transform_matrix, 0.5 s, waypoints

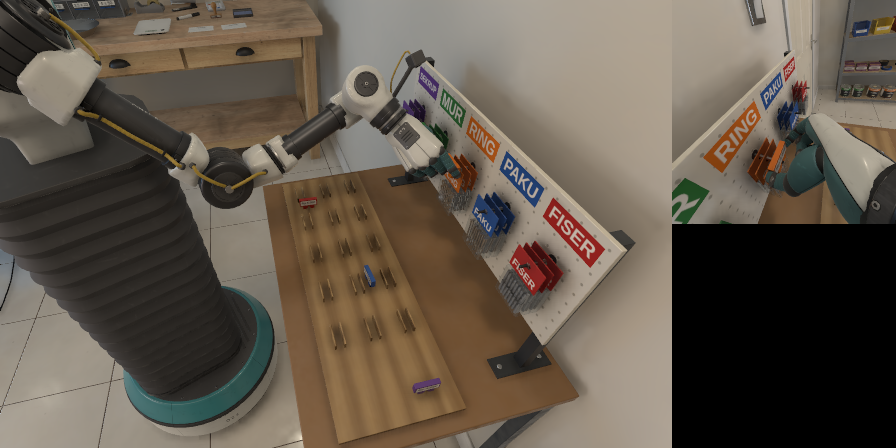R 594 -473 285, 68 -22 -70, -30 -95 1, 29, tips 19 16 125, 14 74 125, 6 45 63, -10 42 56, -22 41 51. Base. Camera 89 -840 716, 38 59 -71, 84 -55 -1
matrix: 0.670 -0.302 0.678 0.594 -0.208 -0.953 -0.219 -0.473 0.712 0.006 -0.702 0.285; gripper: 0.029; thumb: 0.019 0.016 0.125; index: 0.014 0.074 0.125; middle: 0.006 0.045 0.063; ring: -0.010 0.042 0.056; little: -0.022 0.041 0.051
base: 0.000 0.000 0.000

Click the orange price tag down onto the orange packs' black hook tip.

matrix: 0.674 -0.307 0.672 0.594 -0.215 -0.952 -0.220 -0.473 0.707 0.004 -0.707 0.291; gripper: 0.015; thumb: 0.018 0.016 0.124; index: 0.014 0.073 0.125; little: -0.021 0.041 0.051
base: 0.000 -0.001 -0.001
